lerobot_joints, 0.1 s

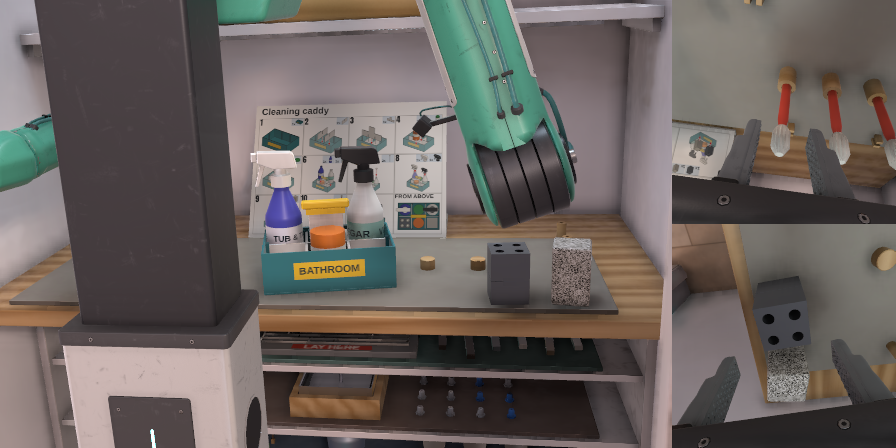R joints -15 18 1 122 6 -106 91, 353 -370 971, 2 -21 -98, 100 8 0, 80. L joints -3 18 -17 109 9 -76 19, 504 231 944, 43 -3 -90, 6 100 0, 40. Torso joints 908. Base. Camera -858 -316 1287, 95 16 -28, 15 -99 -5
{"right_j1.pos": -15.3, "right_j2.pos": 18.3, "right_j3.pos": 1.0, "right_j4.pos": 121.8, "right_j5.pos": 5.7, "right_j6.pos": -105.7, "right_j7.pos": 91.1, "right_grip.pos": 72, "left_j1.pos": -2.8, "left_j2.pos": 18.1, "left_j3.pos": -17.1, "left_j4.pos": 109.1, "left_j5.pos": 8.9, "left_j6.pos": -76.3, "left_j7.pos": 19.0, "left_grip.pos": 36, "t1.pos": 907.8, "forward.pos": 0.0, "left.pos": 0.0, "turn_left.pos": 0.0}

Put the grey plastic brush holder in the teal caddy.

{"right_j1.pos": -15.9, "right_j2.pos": 18.1, "right_j3.pos": 1.1, "right_j4.pos": 119.9, "right_j5.pos": 5.5, "right_j6.pos": -103.2, "right_j7.pos": 90.9, "right_grip.pos": 72, "left_j1.pos": -2.8, "left_j2.pos": 18.1, "left_j3.pos": -17.1, "left_j4.pos": 109.1, "left_j5.pos": 8.8, "left_j6.pos": -76.3, "left_j7.pos": 19.0, "left_grip.pos": 36, "t1.pos": 907.7, "forward.pos": 0.1, "left.pos": 0.0, "turn_left.pos": 0.0}
